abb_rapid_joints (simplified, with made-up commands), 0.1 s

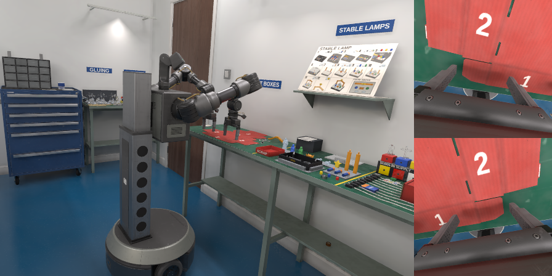R joints 117 17 -114 107 -65 20 0, 496 -117 39, 0 4 -100, 0 -100 -4, 110. L joints 124 15 -126 109 -53 23 2, 495 129 38, 0 -4 -100, 0 -100 4, 110. Torso joints 550. Base. Camera -667 -1408 418, 58 78 -23, 81 -58 7
T_ROB_R: MoveAbsJ [116.9,16.8,-113.7,107.4,-65.2,19.9,0.1], v10, fine, tool0;
T_ROB_R: g_MoveTo 110.0;
T_ROB_L: MoveAbsJ [123.8,15.1,-125.7,109.4,-52.8,22.7,1.8], v10, fine, tool0;
T_ROB_L: g_MoveTo 110.0;
Set_torso [550.1];
Set_base [0.0,0.0,0.0];

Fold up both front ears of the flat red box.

T_ROB_R: MoveAbsJ [116.1,16.6,-114.0,106.7,-64.9,19.4,-0.4], v40, fine, tool0;
T_ROB_L: MoveAbsJ [123.0,14.8,-126.0,108.6,-52.6,22.3,1.3], v40, fine, tool0;
